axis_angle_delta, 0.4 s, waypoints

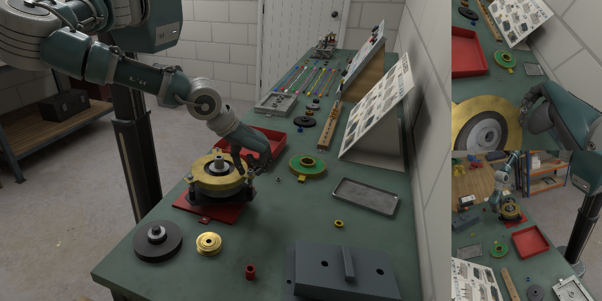R 504 -274 122, -1 0 -100, 83 56 -1, 22, tips 15 29 124, 23 65 125, 6 65 125, -10 40 66, -21 39 59. Base. Camera 713 -849 534, -37 78 -51, 91 42 -2

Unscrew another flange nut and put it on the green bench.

position: 0.0 0.1 0.1; rotation: 0.00 0.00 -1.00 30.3; gripper: 2.2; thumb: 0.0 0.0 0.0; index: 0.0 0.0 0.0; middle: 0.0 0.0 0.0; ring: 0.0 -0.1 -0.1; little: 0.0 0.0 0.0
base: 0.0 0.0 0.0
